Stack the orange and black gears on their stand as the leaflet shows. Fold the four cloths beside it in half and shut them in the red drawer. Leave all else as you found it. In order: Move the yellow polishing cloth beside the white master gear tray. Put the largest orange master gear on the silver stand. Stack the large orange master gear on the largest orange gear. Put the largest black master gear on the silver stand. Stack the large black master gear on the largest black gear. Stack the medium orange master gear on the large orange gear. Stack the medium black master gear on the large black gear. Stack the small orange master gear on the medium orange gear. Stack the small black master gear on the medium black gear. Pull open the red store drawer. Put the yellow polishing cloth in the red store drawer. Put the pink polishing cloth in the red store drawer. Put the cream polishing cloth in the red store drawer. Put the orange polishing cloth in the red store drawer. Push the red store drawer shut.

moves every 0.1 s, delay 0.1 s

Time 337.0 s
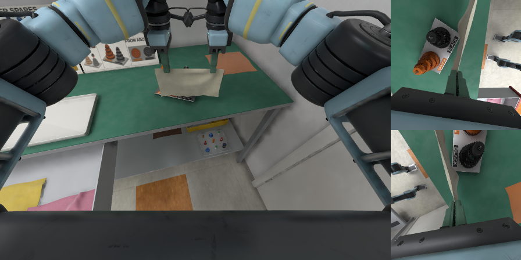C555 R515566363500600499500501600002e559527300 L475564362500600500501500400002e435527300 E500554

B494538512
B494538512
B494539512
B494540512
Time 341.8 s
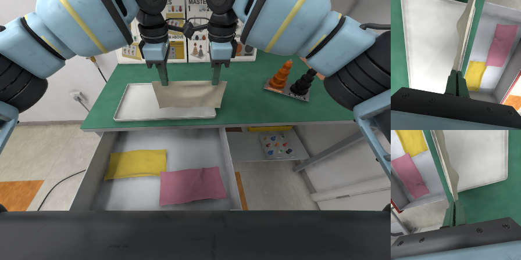C555 R516567345501600500499500600002e574531300 L475566345500600501501501400002e417531297 E500554

R501502474e517500497 L500502473e485496494
R500504475500499501500 L500503474e485501495
R500507476 L500507475e487504496
R501510479 L501511478e490505497
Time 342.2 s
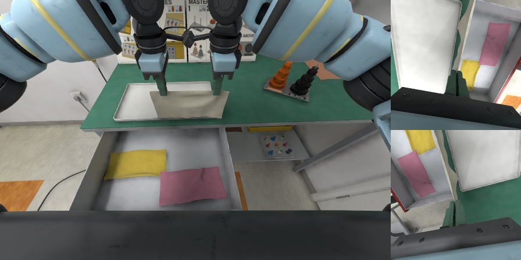C555 R516569334500600501498499600002e582530299 L475567333500600500501500400002e410529295 E500554

R501515483 L500516482
R500520486 L500519485
R500523488 L500522487
R500524489 L500524489
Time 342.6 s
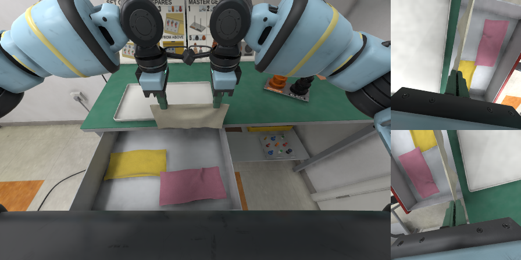C555 R516576327500600500498500600002e586534298 L475574326499600500501500400002e406533294 E500554

R500525491 L500525491
R500526493 L500526493
R500526496 L500526496
R500527499 L500526498
